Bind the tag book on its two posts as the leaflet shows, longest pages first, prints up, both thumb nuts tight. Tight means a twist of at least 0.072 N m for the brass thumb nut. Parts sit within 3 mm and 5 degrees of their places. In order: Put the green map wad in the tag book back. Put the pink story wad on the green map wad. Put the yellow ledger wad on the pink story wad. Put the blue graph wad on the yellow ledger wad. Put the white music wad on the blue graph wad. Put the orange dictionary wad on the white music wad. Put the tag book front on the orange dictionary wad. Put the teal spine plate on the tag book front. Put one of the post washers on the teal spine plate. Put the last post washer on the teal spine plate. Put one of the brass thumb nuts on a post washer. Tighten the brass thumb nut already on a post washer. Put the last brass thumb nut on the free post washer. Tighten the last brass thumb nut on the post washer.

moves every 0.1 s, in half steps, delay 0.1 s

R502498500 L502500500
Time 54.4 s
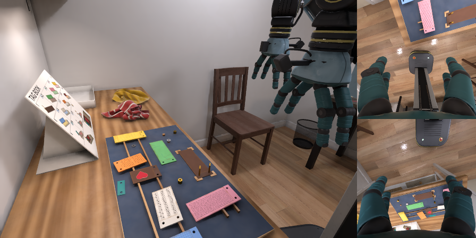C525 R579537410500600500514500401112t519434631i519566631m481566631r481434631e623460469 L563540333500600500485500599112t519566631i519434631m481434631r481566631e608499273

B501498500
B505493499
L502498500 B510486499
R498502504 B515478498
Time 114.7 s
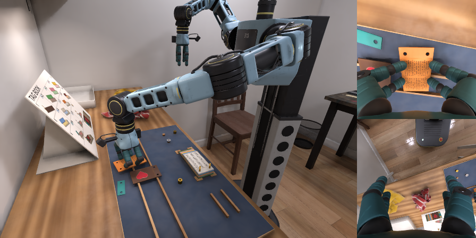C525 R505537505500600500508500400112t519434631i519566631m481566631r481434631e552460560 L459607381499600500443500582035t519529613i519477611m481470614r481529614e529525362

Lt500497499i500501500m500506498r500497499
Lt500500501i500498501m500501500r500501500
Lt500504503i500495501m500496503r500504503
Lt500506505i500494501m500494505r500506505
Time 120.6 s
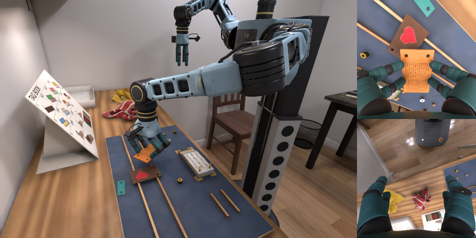C525 R505537505500600500508500400112t519434631i519566631m481566631r481434631e552460561 L483595380499600500407500536042t519530614i519472613m481471614r481530614e546517343

L656500505502400498500
L652500505502402498500
L636502504502412498500
L612506504500428496500
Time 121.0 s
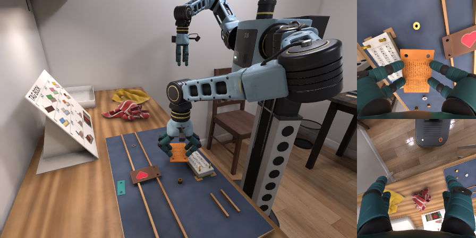C525 R505537505500600500508500400112t519434631i519566631m481566631r481434631e552460560 L508596381499600500402499481042t519530614i519472613m481471614r481530614e564515334

L578506503500450496500
L548504502500470498500
L524502503500484498500
L512500502
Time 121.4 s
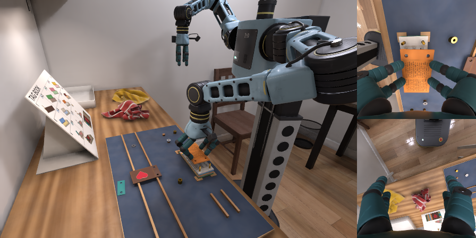C525 R505537505500600500508500400112t519434631i519566631m481566631r481434631e552460560 L518596381500600500409499459042t519530614i519472613m481471614r481530614e571515332

hold
hold
hold
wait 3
L504500492
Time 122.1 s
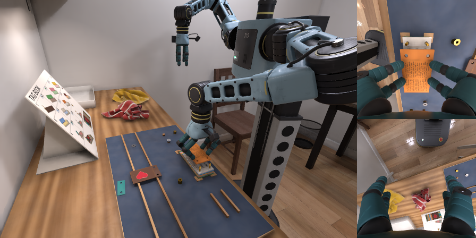C525 R505537505500600500508500400112t519434631i519566631m481566631r481434631e552460560 L519596381500600500409500458042t519530614i519472613m481471614r481530614e571515332

L508500486
L513502480498500500500
L515502480i500520489m500521488
L511504484
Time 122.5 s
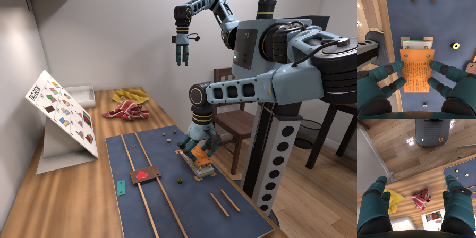C525 R505537505500600500508500400112t519434631i519566631m481566631r481434631e552460560 L520597378500600499409500458042t519530614i519472613m481471614r481530614e574514332

L506508492
L502514498
L502520500
L502518500
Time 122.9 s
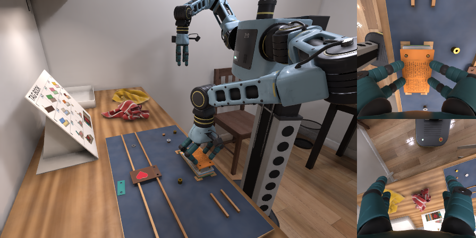C525 R505537505500600500508500400112t519434631i519566631m481566631r481434631e552460560 L521599377500600499409500458042t519530614i519472613m481472614r481530614e574515332

L502514502
hold
hold
L502500500
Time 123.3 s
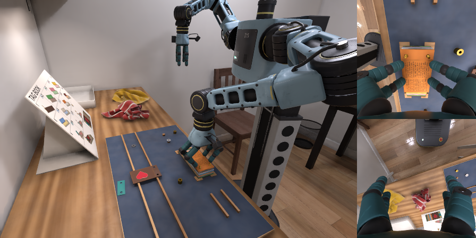C525 R505537505500600500508500400112t519434631i519566631m481566631r481434631e552460560 L521601377500600499409500458042t519530614i519472613m481472614r481530614e573515332

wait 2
L502504500
L502508502
L502508502
hold
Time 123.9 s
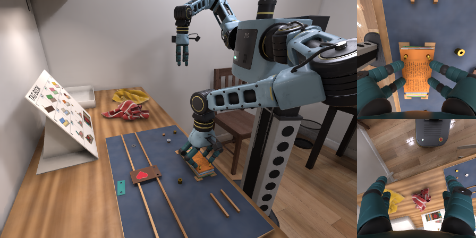C525 R505537505500600500508500400112t519434631i519566631m481566631r481434631e552460560 L521602377500600499409500458042t519530614i519472613m481472614r481530614e573515332

hold
L502500500t500489495i500516492m500517491r500485494
Lt500496499i500506498m500506498r500495499
Lt500502502i500498502m500498502r500502502
Li500497502m500497502
Lt500502502
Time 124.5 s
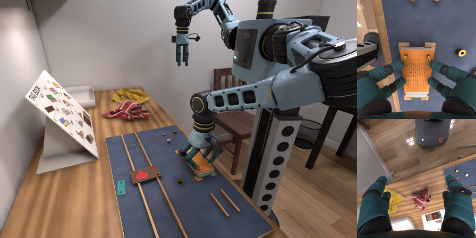C525 R505537505500600500508500400112t519434631i519566631m481566631r481434631e552460560 L521602377500600499409500458043t519530615i519471614m481471614r481530615e573515332

Lt500502501r500502501
L500500500
hold
hold
L502482500t500501500r500502501
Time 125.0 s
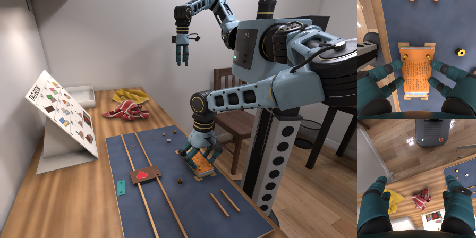C525 R505537505500600500508500400112t519434631i519566631m481566631r481434631e552460560 L521602377500600499409500458047t519532616i519469615m481469616r481531616e573516332

L500464500500496500500
L492456498500488500500i500499501m500499501r500501500
L476462497500474500500
L450476490500448500500
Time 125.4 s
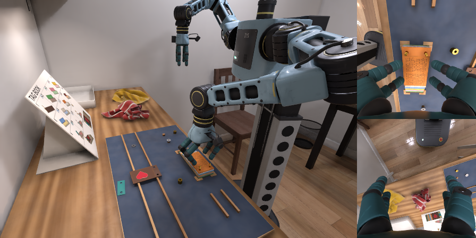C525 R505537505500600500508500400112t519434631i519566631m481566631r481434631e552460560 L519596377500600499412500452049t519533616i519468616m481468616r481533617e574514332

L422488483500424500500i500499500e448500510
L397494477500398502500
L381496474500382504500
L373498472500372504500
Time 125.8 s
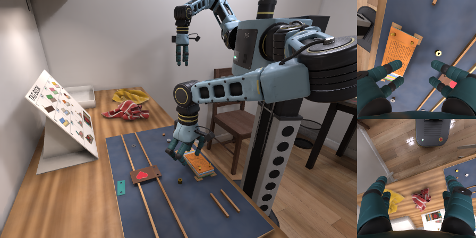C525 R505537505500600500508500400112t519434631i519566631m481566631r481434631e552460560 L503595373501600499449500414049t519533616i519467616m481468616r481533616e564515334

L373500474500372504500
L383506476500380504500
L399514479500396504500
L426528484500422502500
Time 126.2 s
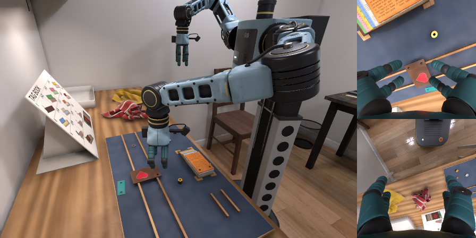C525 R505537505500600500508500400112t519434631i519566631m481566631r481434631e552460560 L483596369500600500517500401049t519533616i519467616m481468616r481533616e550518340

L452536488498448502500
L476530493
hold
L498504500500498504500
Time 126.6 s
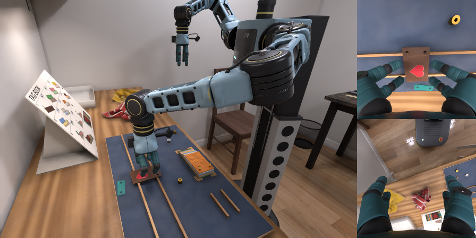C525 R505537505500600500508500400112t519434631i519566631m481566631r481434631e552460561 L476601367500600499539499408049t519533616i519467616m481468616r481533616e545521344

hold
L502500500500500502500
L502500500
hold
hold
